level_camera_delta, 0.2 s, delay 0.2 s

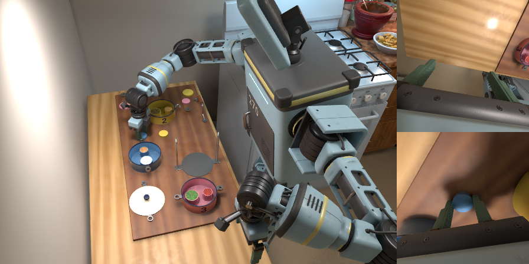R -247 1073 1105, 0 100 0, 37 0 93, 41. L 132 831 463, 1 100 0, -23 0 97, 110. Base. Camera 1097, 0 69 72, 100 0 0

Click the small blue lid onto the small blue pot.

R500484499499500501490 L500500499 B500500500
